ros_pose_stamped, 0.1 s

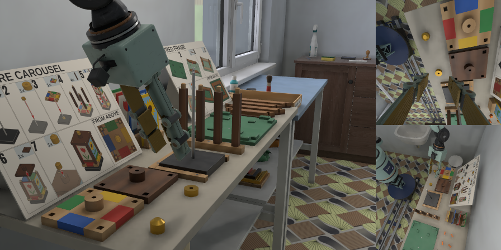R 686 -3 134, -18 -40 -90, 94 -34 -3, 60. Camera 329 661 384, 41 -87 -27, -91 -43 0
pose: {position: {x: 0.6859, y: -0.0035, z: 0.1336}, orientation: {x: 0.797, y: 0.560, z: -0.194, w: 0.116}}
gripper: {position: 0.0601}

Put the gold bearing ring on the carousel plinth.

pose: {position: {x: 0.6913, y: -0.0219, z: 0.1156}, orientation: {x: 0.769, y: 0.588, z: -0.198, w: 0.153}}
